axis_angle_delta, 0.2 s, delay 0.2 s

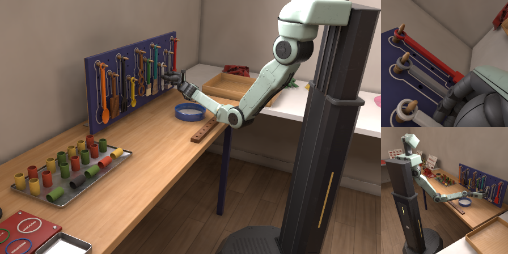R 537 -670 151, 86 -52 -1, -52 -86 -3, 11, tips 19 40 148, 31 69 150, 9 70 150, -13 52 68. Base. Camera 583 1294 744, -10 -90 -42, -100 8 5

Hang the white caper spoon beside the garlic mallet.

position: 0.1 0.0 -0.4; rotation: 0.18 0.97 -0.14 0.1; gripper: 0.0; thumb: 0.2 1.8 -0.6; index: -0.1 -0.9 -0.3; middle: -0.1 -0.9 -0.3; ring: 0.0 0.0 0.0
base: 0.0 0.0 0.0
